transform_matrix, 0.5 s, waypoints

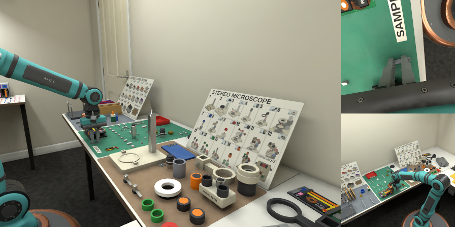R 380 -205 793, 1 0 -100, -74 67 -1, 14. Base. Camera -507 -795 1182, 94 22 -24, 23 -97 0
matrix: -0.674 -0.738 0.007 0.380 -0.739 0.674 -0.001 -0.205 -0.004 -0.006 -1.000 0.793; gripper: 0.014
base: 0.000 0.000 0.000

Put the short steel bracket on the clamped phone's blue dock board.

matrix: -0.677 -0.736 -0.008 0.369 -0.736 0.677 0.010 -0.195 -0.001 0.012 -1.000 0.783; gripper: 0.015
